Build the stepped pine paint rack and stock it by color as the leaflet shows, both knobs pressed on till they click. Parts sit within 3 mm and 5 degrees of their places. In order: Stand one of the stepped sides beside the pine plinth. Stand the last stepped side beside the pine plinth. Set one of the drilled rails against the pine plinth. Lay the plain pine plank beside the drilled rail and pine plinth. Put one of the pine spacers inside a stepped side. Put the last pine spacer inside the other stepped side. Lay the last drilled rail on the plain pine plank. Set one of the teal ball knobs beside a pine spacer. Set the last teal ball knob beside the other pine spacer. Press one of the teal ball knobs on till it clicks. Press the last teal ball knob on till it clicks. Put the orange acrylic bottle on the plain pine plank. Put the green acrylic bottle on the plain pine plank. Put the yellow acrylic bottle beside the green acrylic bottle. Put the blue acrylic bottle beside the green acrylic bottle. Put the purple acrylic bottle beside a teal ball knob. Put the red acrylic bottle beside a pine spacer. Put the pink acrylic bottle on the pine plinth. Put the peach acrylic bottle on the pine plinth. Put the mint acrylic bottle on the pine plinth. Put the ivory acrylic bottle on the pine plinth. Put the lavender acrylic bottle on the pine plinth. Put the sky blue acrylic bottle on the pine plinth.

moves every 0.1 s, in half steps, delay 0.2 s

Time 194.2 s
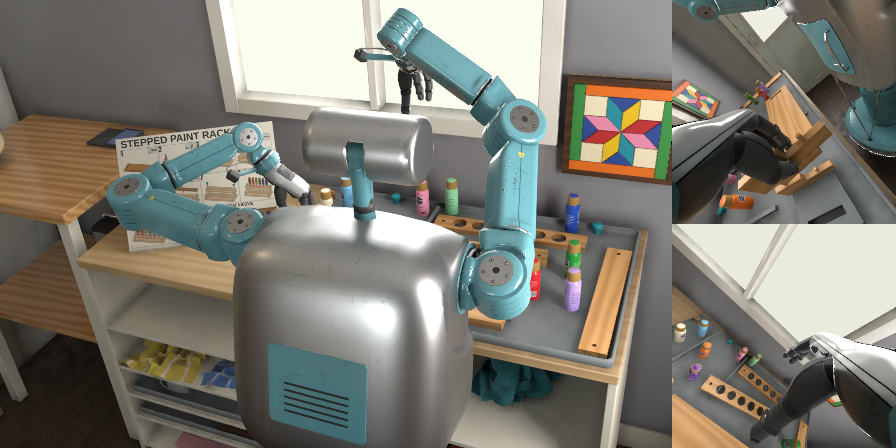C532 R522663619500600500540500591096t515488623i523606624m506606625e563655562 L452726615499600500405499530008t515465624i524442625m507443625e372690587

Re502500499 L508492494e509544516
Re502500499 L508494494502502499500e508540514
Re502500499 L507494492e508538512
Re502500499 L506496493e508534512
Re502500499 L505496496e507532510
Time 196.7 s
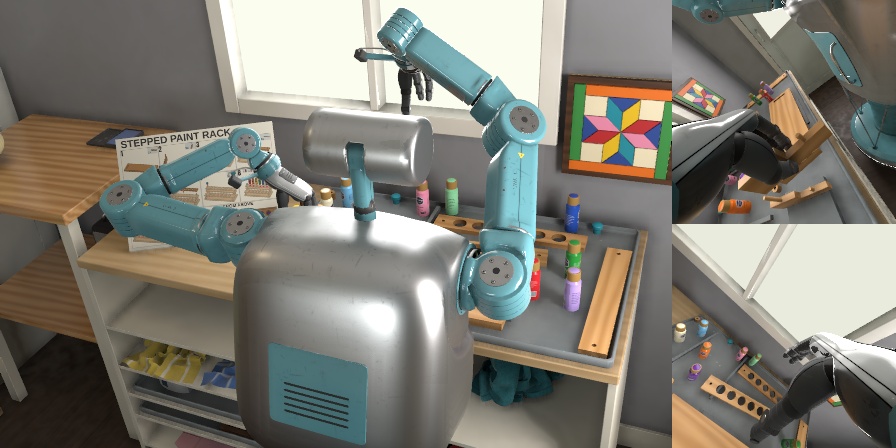C532 R522663619500600500540500591096t515488623i523606624m506606625e563655562 L454722604500600500402500520008t515465624i524442625m507443625e370691583

hold
L500500500498500501500
hold
hold
hold
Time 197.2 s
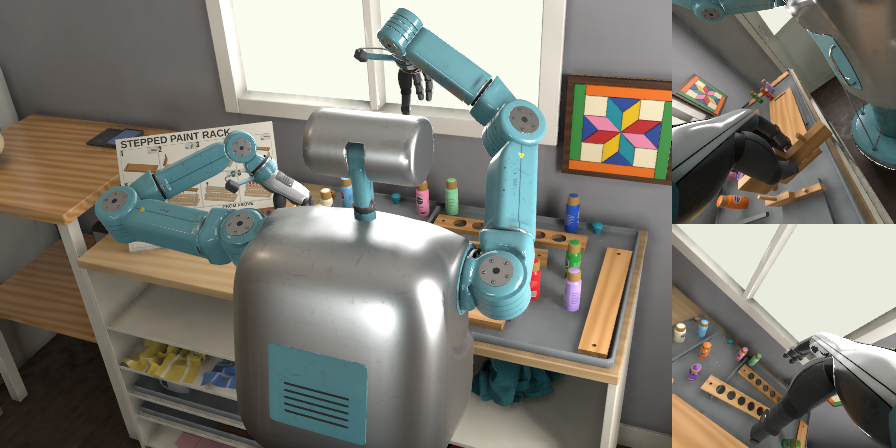C532 R522663619500600500540500591096t515488623i523606624m506606625e563655562 L453723602499600500401500517008t515465624i524442625m507443625e368692579

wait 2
Le500510500
Re501500502 Le502514504
hold
Re501500502 L500498500e502514504
Le503512503
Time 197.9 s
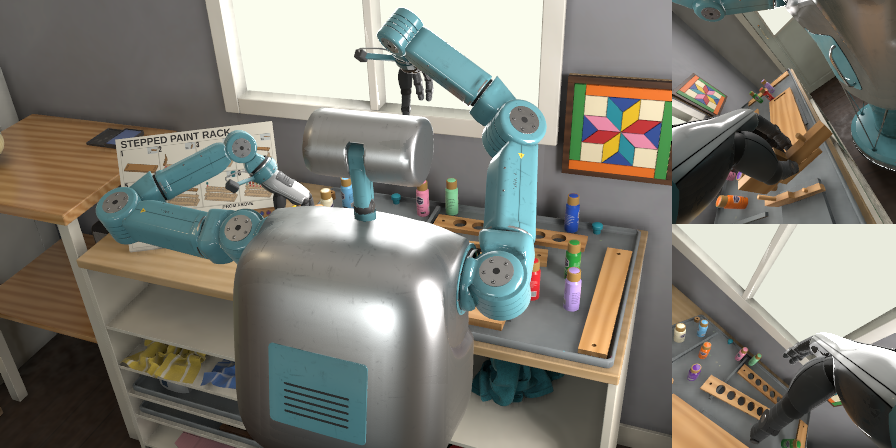C532 R522663619500600500540500591096t515488623i523606624m506606625e563655562 L453723602499600499401500517008t515465624i524442625m507443625e368693580

hold
Le501512502
hold
Le504518505
hold
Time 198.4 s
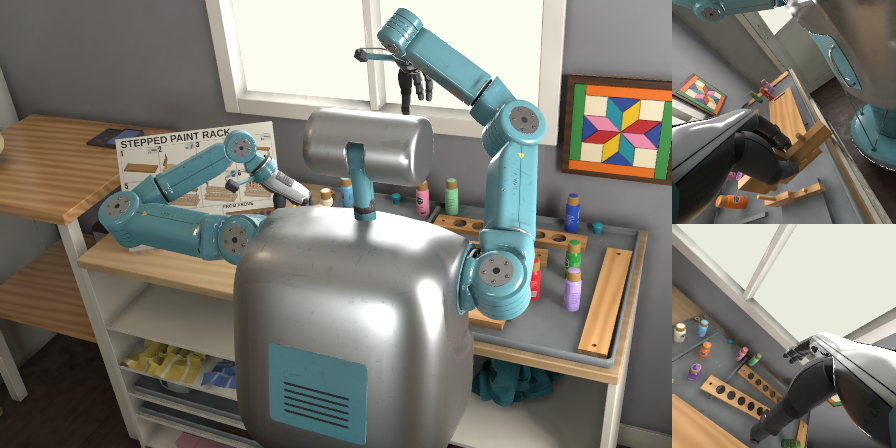C532 R522663619500600500540500591096t515488623i523606624m506606625e563655562 L453722602499600499401500517008t515465624i524442625m507443625e369696581

Le505520506
Le506528508
Le509534511
Le512538512
Le518544516
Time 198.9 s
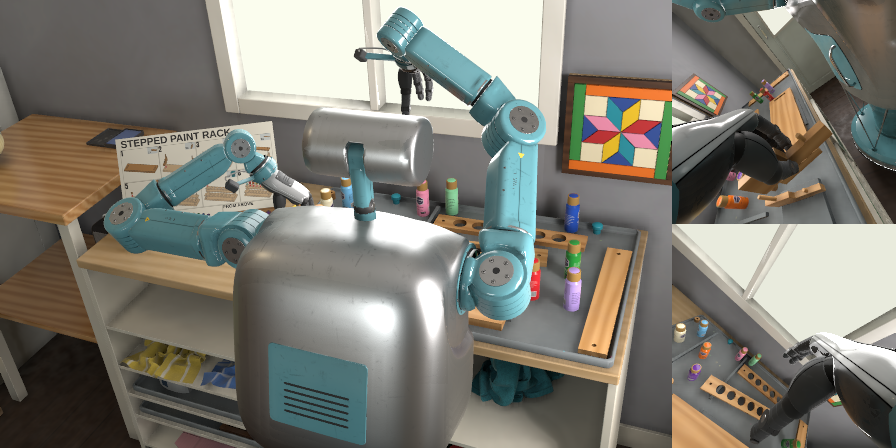C532 R522663618500600500540500591096t515488623i523606624m506606625e563655562 L453722602499600499401500517008t515465624i524442625m507443625e370701582

Le524554520
Le530558522
hold
hold
hold
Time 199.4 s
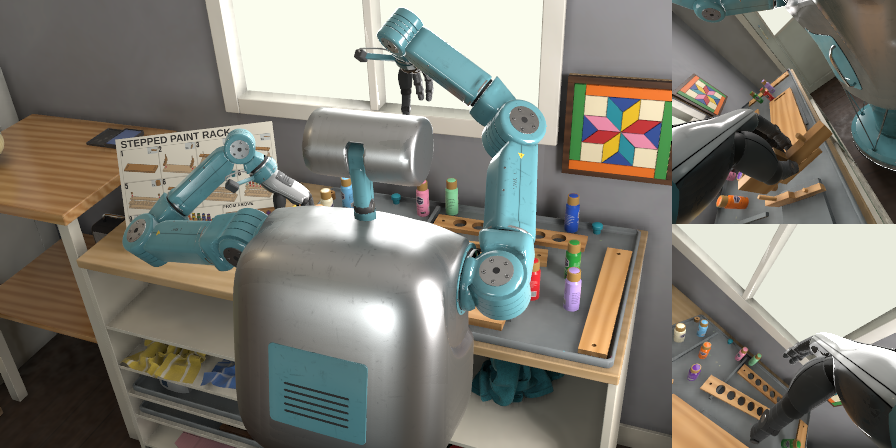C532 R522663619500600500540500591096t515488623i523606624m506606625e563655562 L453722602500600499401500517008t515465624i524442625m507443625e376714587

hold
L504500500
L520502495498502496500
L540504491498504495500e511492519
L566508486498506495500e527494541
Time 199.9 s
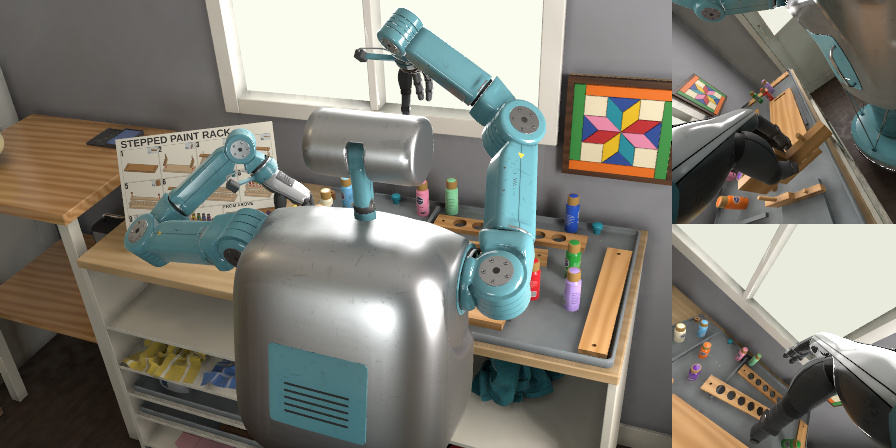C532 R522663619500600500540500591096t515488623i523606624m506606625e563655562 L454722602500600499401500517008t515465624i524442625m507443625e376715588

L588510482497504493500e556516561
L601512481497504493500e586538573
L607512479497506493500e604548572
L606512477496506491500
L606512477496506491500
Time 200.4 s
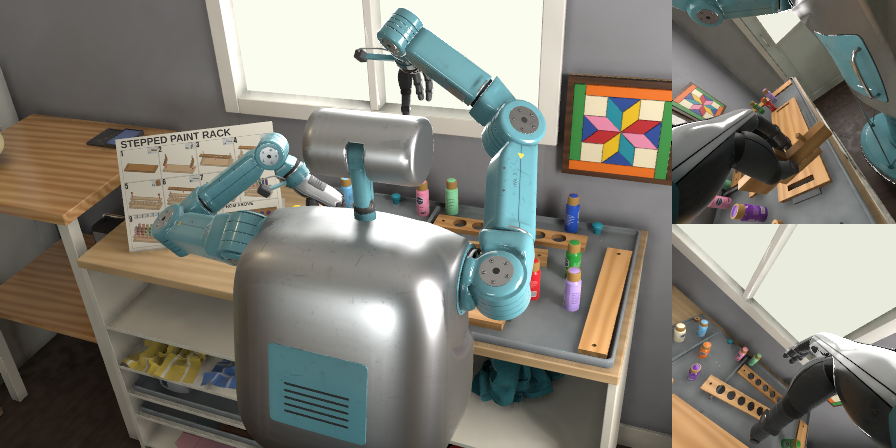C532 R522663619500600500540500591096t515488623i523606624m506606625e563655562 L474725598504600496402505521008t515465624i524442625m507443625e388717600

L606512477495508489500
L608512476495510489500
L608514476492512488500
L606514477492512488500
L604514478494512487500
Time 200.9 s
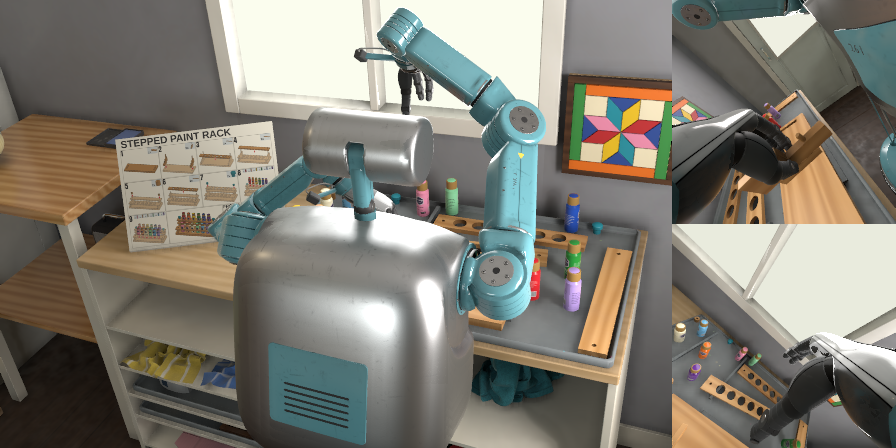C532 R522663619500600500540500591096t515488623i523606624m506606625e563655562 L502729592511599491405513529008t515465624i524442625m507443625e416726612

L606514477494510487500
L606514477495508489500
L607514479496506491500t500490497
L608512478496504491500
L607512479497504493500
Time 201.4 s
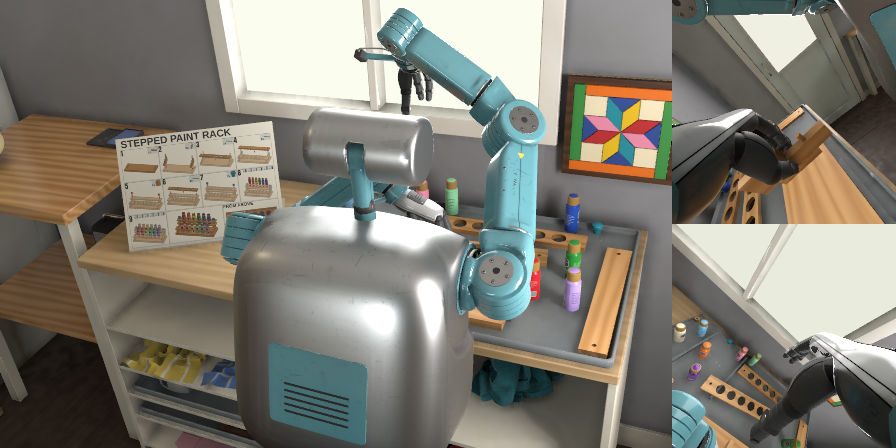C532 R522663619500600500540500591096t515488623i523606624m506606625e563655562 L530732585519597485410523537008t515465624i524442625m507443625e440732612

L600512479497504493500
L592512481497502493500
L570508486497502493500
L547506492497502493500
L523504496
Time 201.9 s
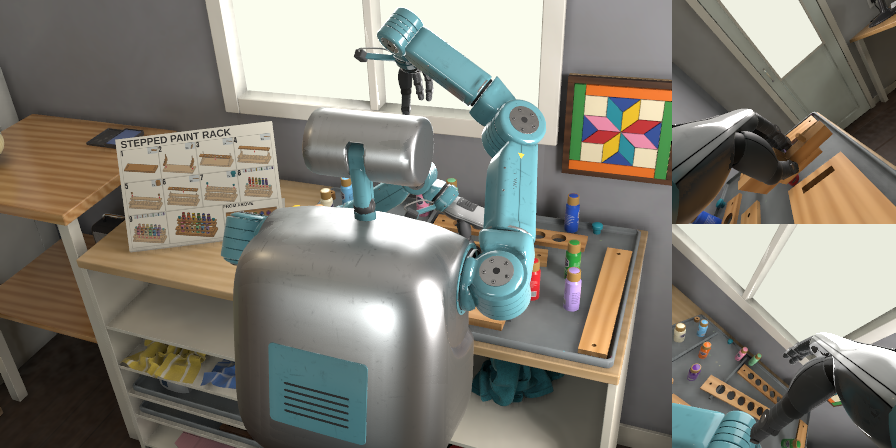C532 R522663619500600500540500591096t515488623i523606624m506606625e563655562 L556736580523595481413529539008t515465624i524442625m507443625e462732607

L508502499499500498500
hold
hold
hold
Le495490509
Le484468529
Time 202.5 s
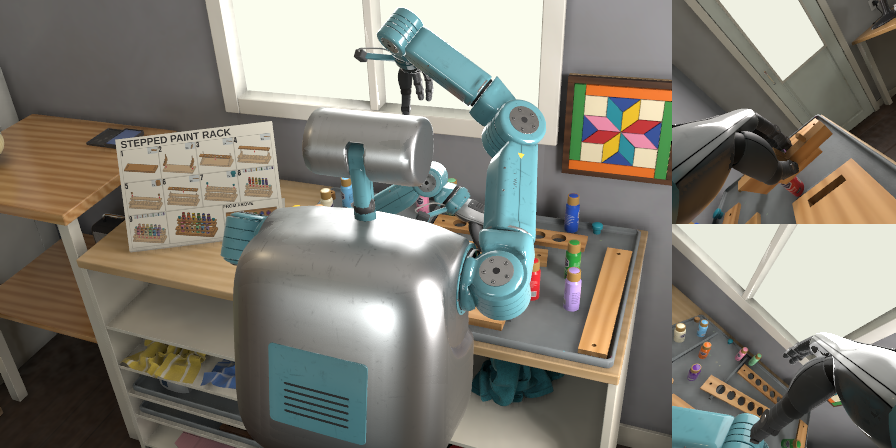C532 R522663619500600500540500591096t515488623i523606624m506606625e563655562 L561736579525595480414531540008t515465624i524442625m507443625e466732605

Le479446540
Le477436541
Le481432537
Le484432533
Le488432527
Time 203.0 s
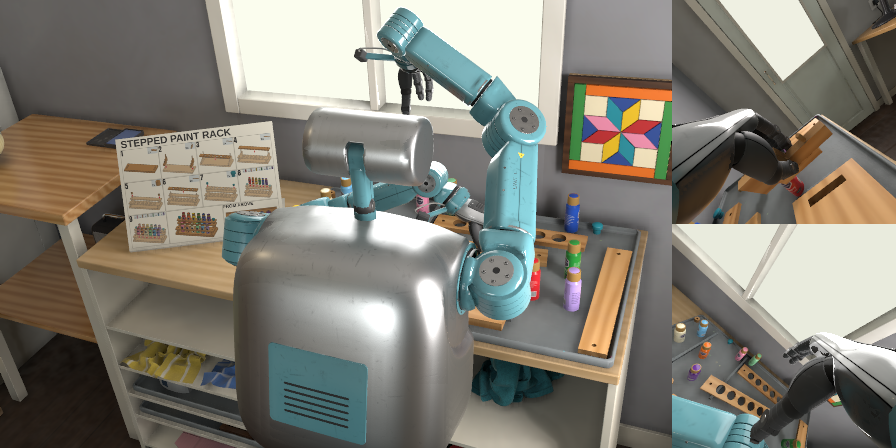C532 R522663619500600500540500591096t515488623i523606624m506606625e563655562 L561736579525595480414531540008t515465624i524442625m507443625e462722612

Le492452517
hold
hold
hold
L500516500
